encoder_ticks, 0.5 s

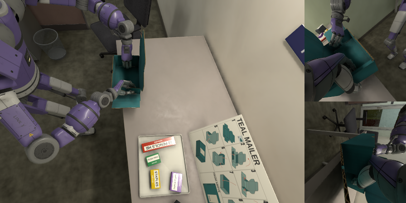R joints 41 49 -52 111 18 -22 -44, 501 -116 38, 85 -4 -52, 2 100 -5, 0, tips 14 41 124, 19 54 125, 3 52 125, -14 52 122. L joints 80 37 -73 84 85 -68 -56, 482 114 25, 2 20 -98, 10 97 20, 37, tips 15 -23 124, 21 -75 125, 4 -74 125, -12 -71 122. Torso joints 455. Base. Camera 480 -537 810, 15 40 -91, 98 -16 9
2513,2605,1461,3313,2258,1802,1543,0,14,41,124,19,54,125,3,52,125,-14,52,122,2957,2468,1219,3009,3018,1270,1414,37,15,-23,124,21,-75,125,4,-74,125,-12,-71,122,455,0,0,2048

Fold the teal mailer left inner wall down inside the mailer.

2509,2598,1461,3295,2251,1813,1539,0,17,70,110,20,39,119,5,38,118,-12,47,120,2958,2464,1213,2997,3007,1267,1414,32,15,-28,124,21,-75,125,4,-74,125,-12,-72,122,454,0,0,2048
